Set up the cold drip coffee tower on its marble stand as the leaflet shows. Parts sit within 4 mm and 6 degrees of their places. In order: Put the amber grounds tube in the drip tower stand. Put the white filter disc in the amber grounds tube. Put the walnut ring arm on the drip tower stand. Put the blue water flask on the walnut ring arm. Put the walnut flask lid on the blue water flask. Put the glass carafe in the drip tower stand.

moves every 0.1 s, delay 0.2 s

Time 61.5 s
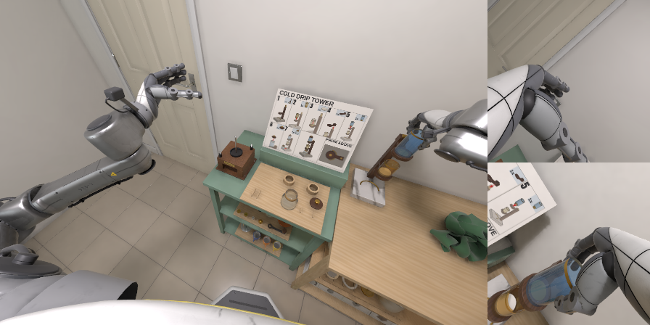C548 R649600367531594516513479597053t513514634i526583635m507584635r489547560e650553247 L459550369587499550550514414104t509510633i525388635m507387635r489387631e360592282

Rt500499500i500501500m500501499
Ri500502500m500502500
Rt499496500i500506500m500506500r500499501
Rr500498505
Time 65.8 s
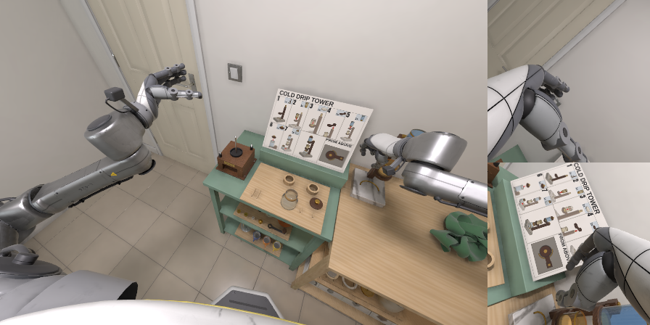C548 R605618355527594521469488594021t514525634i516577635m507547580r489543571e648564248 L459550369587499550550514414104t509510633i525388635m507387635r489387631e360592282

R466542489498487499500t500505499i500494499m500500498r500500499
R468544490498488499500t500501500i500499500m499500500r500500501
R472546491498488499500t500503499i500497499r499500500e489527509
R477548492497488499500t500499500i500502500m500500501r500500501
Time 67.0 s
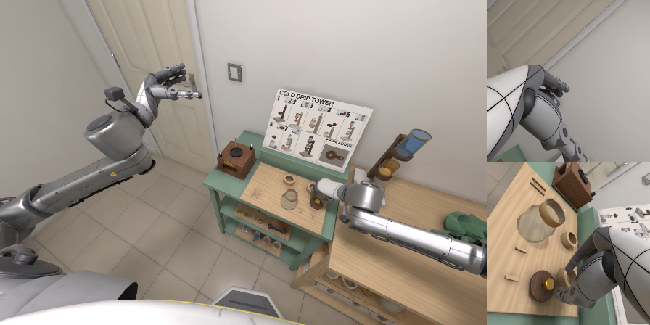C548 R579665347521595524432496573016t515528634i517574635m507547580r489543572e639589253 L459550369587499550550514414104t509510633i525388635m507387635r489387631e360592282

R501504499
R500509499
R499516499
R500521498
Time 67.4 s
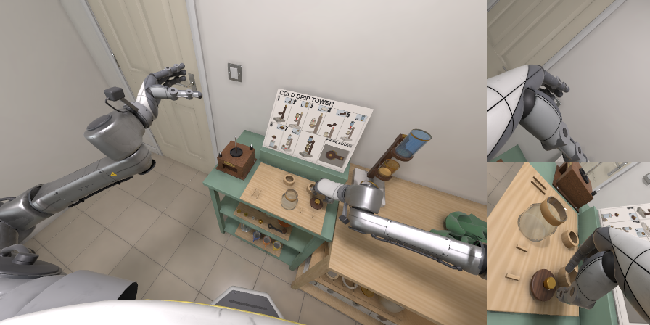C548 R579667347521595524432496573016t515528634i517574635m507547580r489543572e638591253 L459550369587499550550514414104t509510633i525388635m507387635r489387631e360592282

R501518498
R500512499
R500505499
R500501499
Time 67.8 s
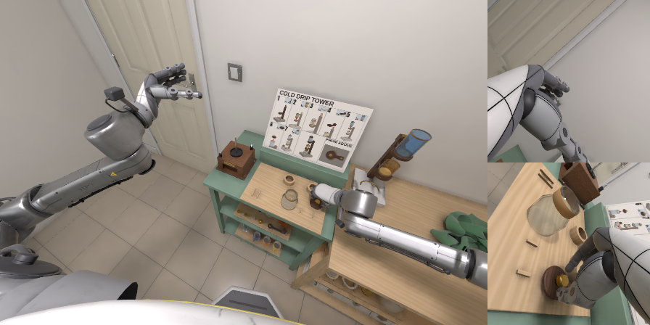C548 R579675347520595524432496573016t515528634i517574635m507547580r489543572e636596252 L459550369587499550550514414104t509510633i525388635m507387635r489387631e360592282

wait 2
Rt501504500i500498500
Rt501506500i500497500
hold
Rt501505500i500497500
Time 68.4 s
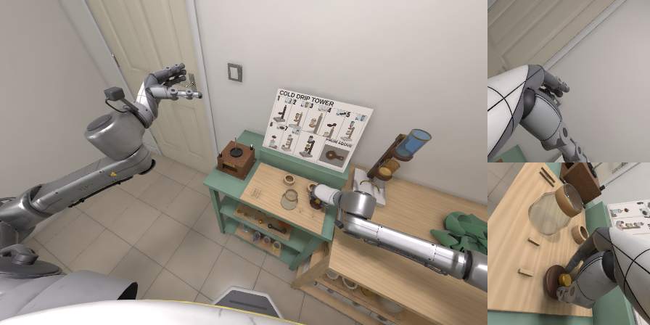C548 R579675347521595524432496573012t515531634i517572635m507547580r489543572e636597252 L459550369587499550550514414104t509510633i525388635m507387635r489387631e360592282

Rt501504500i500497500
Rt501504500i500497500
Rt500499500i500499500
Rt500504498i500497499r500500499
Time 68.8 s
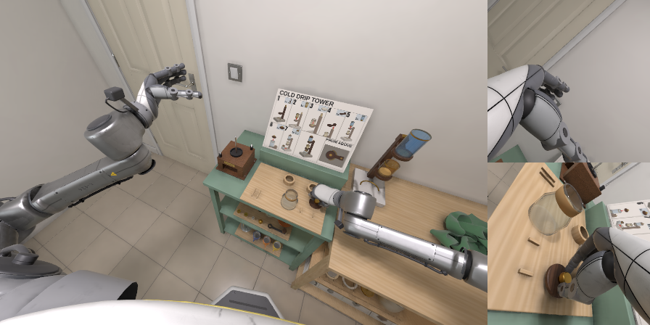C548 R579675347521595524432496573007t516535635i517570635m507547580r489543572e636596252 L459550369587499550550514414104t509510633i525388635m507387635r489387631e360592282

Rt501509497i501493498m500500497r500500497
Rt501512496i501490497
Rt501511497m500500496r500500497
Rt500510497m500500497r500500497
Rt500509497m500500497r500500497
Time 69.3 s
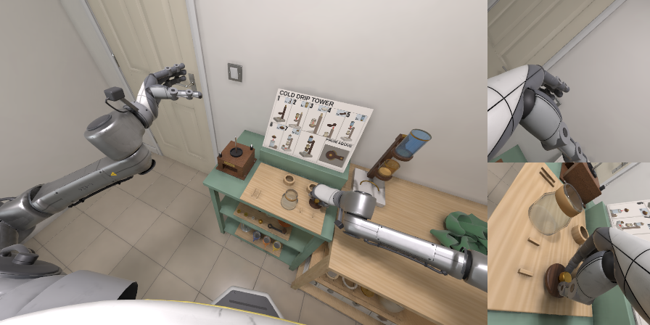C548 R579675347521595524432496573005t516537634i517569635m507547577r489543569e636596252 L459550369587499550550514414104t509510633i525388635m507387635r489387631e360592282

Rt500509497m500500497r500500497
Rt500509497m500500497r500501497
R500496499t500509497m500500497r500501497
R500492499t500509497m500500497r500501497
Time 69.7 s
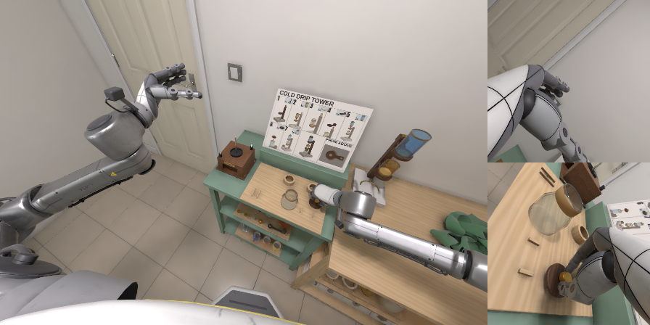C548 R579675347521595524432496573005t516537633i517569635m507547573r489544565e636597252 L459550369587499550550514414104t509510633i525388635m507387635r489387631e360592282

R500482499500502500500t500509497m500500497r500501497
R501469500500505500500t500509498m500501497
R503457501500507500500t500509498r500501499
R506449501500509500500t500509497r500501499e512473504
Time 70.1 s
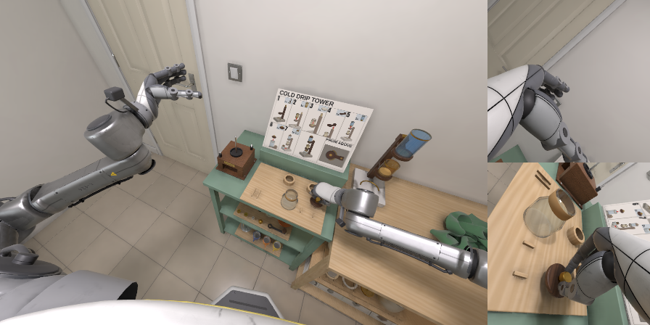C548 R579670347521595524433496575005t516537633i517569635m507547570r489545561e637595252 L459550369587499550550514414104t509510633i525388635m507387635r489387631e360592282

R509446502500510500500t500510497e512469505
R512446503500510500500t500509497e511469504
R515447504500510500500t500509497i502490497e510468504
R518448505500510500500t500509497
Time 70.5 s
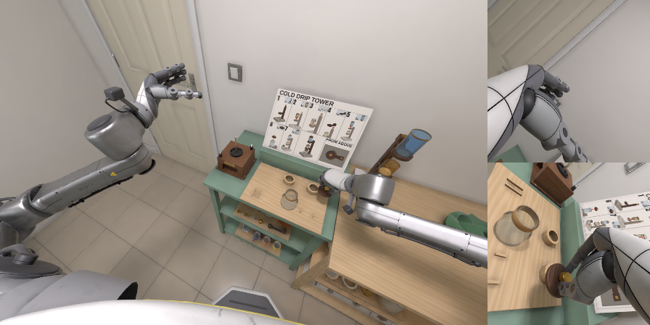C548 R583648348524595521444495583005t516537634i517569635m507548568r489546560e642584252 L459550369587499550550514414104t509510633i525388635m507387635r489387631e360592282

R521448506500510500500t500509497
R523449506500510500500t500510498
R524450507501510499500t500510498
R526451508501510499500t500510497
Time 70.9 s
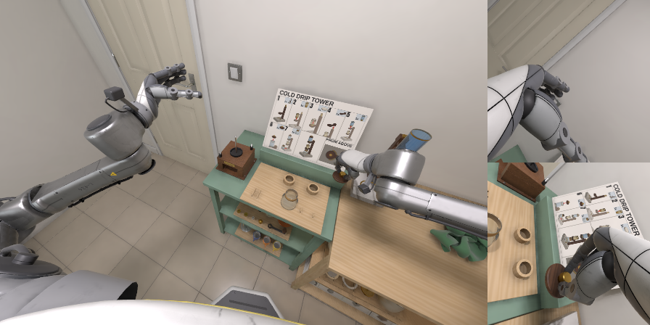C548 R591626351526595518457495590005t516537634i517569635m507548568r489546560e646570252 L459550369587499550550514414104t509510633i525388635m507387635r489387631e360592282

R528453508500510500500t500510497
R530455508500510500500t500510497
R532456508500511500500t500510497
R534457509500511500500t500510497e500474500 Le501501501
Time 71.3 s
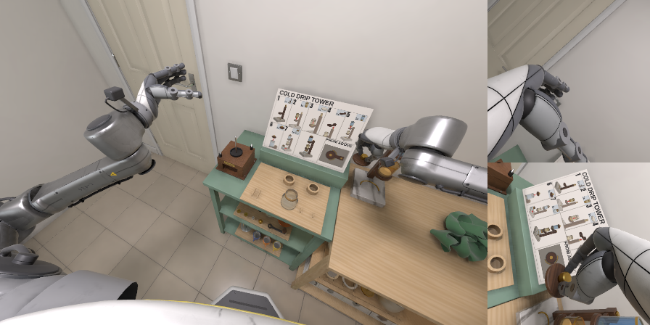C548 R605603355529595514473494596005t516537634i517569635m507548568r489546560e649553251 L459550369587499550550514414104t509510633i525388635m507387635r489387631e360592282

R535459510501510499500t500510497e500476500
R538461510501510499500t500510497
R540463510500510499500t500510497
R542466511500510500500t500510497
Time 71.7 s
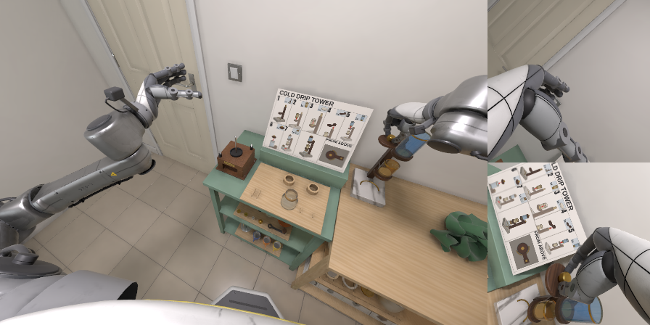C548 R621586359531595509489494599005t516537634i517569635m507548568r489546560e649543250 L459550369587499550550514414104t509510633i525388635m507387635r489387631e360592282

R543474512501510500500t500510497
R544484513501510499500t500510497
R539499511501509499500t500510497
R529515507501507499500t500510497
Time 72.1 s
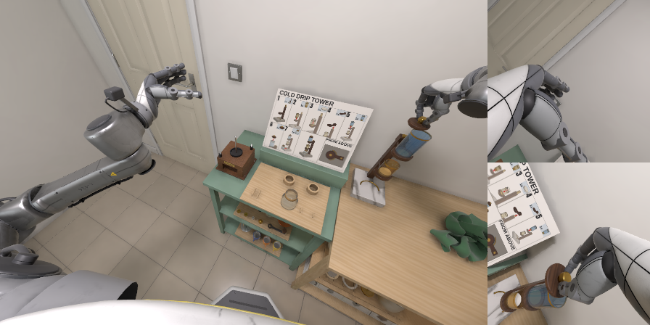C548 R640575364532595505504494600005t516537634i517569635m507548568r489546560e648539252 L459550369587499550550514414104t509510633i525388635m507387635r489387631e360592282

R517522503501506499500t500510497
R507520501500504499500t500510497
R501512500500502499500t500510497
R499505499t500510497
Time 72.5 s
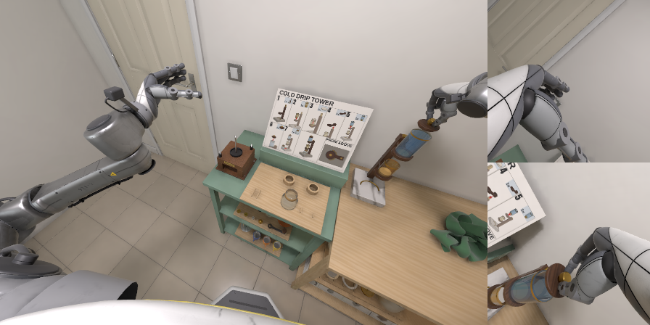C548 R648582367532595502512494599005t516537634i517569635m507548568r489546560e648543253 L459550369587499550550514414104t509510633i525388635m507387635r489387631e360592282

Rt500510497
R499499498501500499500t500510497
Rt500510497
Rt500510497
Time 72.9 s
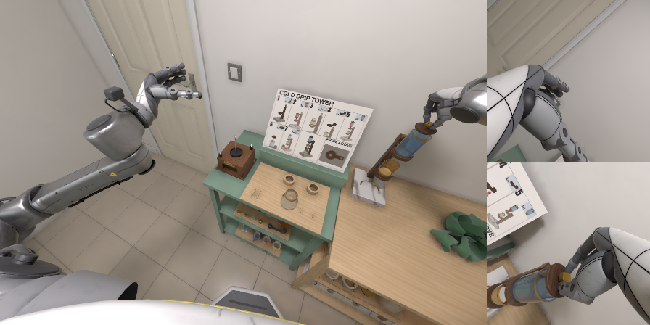C548 R648583367533594502513493599005t516537634i517569635m507548568r489546560e648544253 L459550369587499550550514414104t509510633i525388635m507387635r489387631e360592282

R499500498t500510497
R499503497499500500500t500510497
R499504496t500510497
R499503497499500499500t500510497
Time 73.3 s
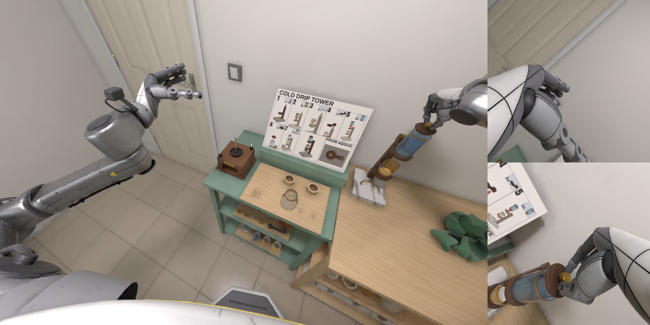C548 R648584366533594502513493599005t516537634i517569635m507548568r489546560e648544253 L459550369587499550550514414104t509510633i525388635m507387635r489387631e360592282

R499503498t500510497
R498505499500500500500t500510497
R499506499t500510497
R500504500t500510497
